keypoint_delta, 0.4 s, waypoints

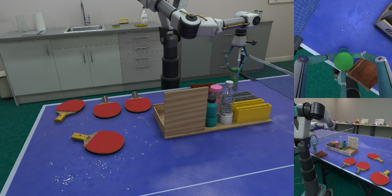R 524 450 1266, 1 100 -1, -96 0 -29, 48, tips 0 -28 197, 27 17 198, -25 17 198. Base. Camera 576, -2 44 90, 100 4 0

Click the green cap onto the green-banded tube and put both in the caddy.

R500499499485500496513499505t500537487i450470476m547471478 B500500500
